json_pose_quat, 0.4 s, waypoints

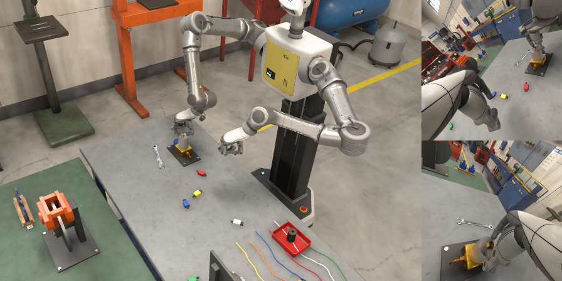R 601 -109 121, 0 0 -100, 73 -68 0, 15, tips 16 29 122, 18 72 123, 7 47 80, -11 43 71. L 573 224 227, 0 0 -100, -86 50 0, 12, tips 16 -31 122, 18 -70 123, 7 -47 80, -11 -44 71. Base. Camera 1363 1169 1299, -46 -63 -63, -82 57 3
{"right": {"position": [0.601, -0.109, 0.121], "rotation": [0.001, -0.916, -0.400, 0.002], "gripper": 0.015, "thumb": [0.016, 0.029, 0.122], "index": [0.018, 0.072, 0.123], "middle": [0.007, 0.047, 0.080], "ring": [-0.011, 0.043, 0.071]}, "left": {"position": [0.573, 0.224, 0.227], "rotation": [0.001, -0.499, 0.867, 0.000], "gripper": 0.012, "thumb": [0.016, -0.031, 0.122], "index": [0.018, -0.070, 0.123], "middle": [0.007, -0.047, 0.080], "ring": [-0.011, -0.044, 0.071]}, "base": [0.000, 0.000, 0.000]}

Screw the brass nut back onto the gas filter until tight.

{"right": {"position": [0.602, -0.109, 0.120], "rotation": [0.001, -0.918, -0.398, 0.001], "gripper": 0.008, "thumb": [0.017, 0.034, 0.122], "index": [0.019, 0.067, 0.123], "middle": [0.006, 0.047, 0.080]}, "left": {"rotation": [0.000, -0.505, 0.863, -0.001], "gripper": 0.013, "thumb": [0.016, -0.030, 0.122], "index": [0.017, -0.071, 0.124]}}
